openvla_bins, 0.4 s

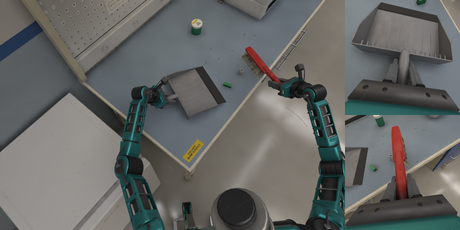R 466 -150 1010, -32 -34 89, 90 -40 17, 26. L -8 -75 1062, 58 5 81, 44 82 -36, 26. Camera 973, -1 -40 -92

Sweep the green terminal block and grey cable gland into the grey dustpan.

110 148 163 128 128 128 0 128 128 128 128 128 128 0
